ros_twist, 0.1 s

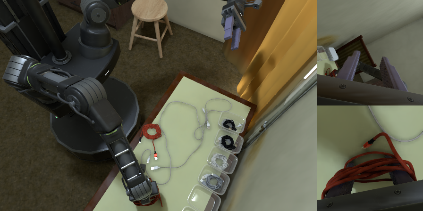R 606 -285 20, 2 3 -100, 70 71 4, 61. L 641 255 480, 29 -96 0, -62 -19 77, 43. Camera 719 -361 1045, -25 41 -87, 86 52 0

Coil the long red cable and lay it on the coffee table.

right_twist: {linear: {x: 0.000, y: 0.000, z: 0.000}, angular: {x: 0.00, y: 0.00, z: 0.00}}
right_gripper: {position: 0.062}
left_twist: {linear: {x: 0.000, y: 0.000, z: 0.000}, angular: {x: 0.00, y: 0.00, z: 0.00}}
left_gripper: {position: 0.043}
